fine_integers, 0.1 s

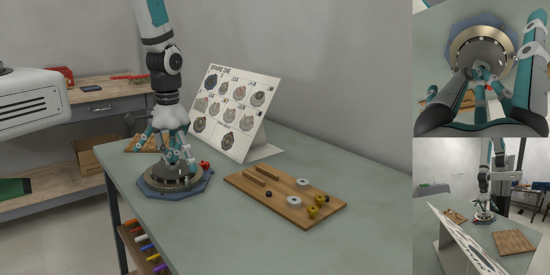R 463 -48 78, 0 -1 -100, 100 -8 0, 0, tips 0 -7 148, 105 -34 136, 6 3 146, -5 2 149, -105 -34 136. Base. Camera -108 -552 433, 76 53 -37, 56 -83 -3
46259,-4771,7772,23029,21283,-72,0,0,-675,14804,10498,-3411,13621,597,253,14590,-477,167,14926,-10451,-3385,13605,0,0,0

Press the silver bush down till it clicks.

46199,-4746,8356,23050,21291,-94,2195,0,1778,12953,9844,-3207,14075,-754,-1048,13289,1170,-1579,13428,-9855,-3186,14002,7,6,0
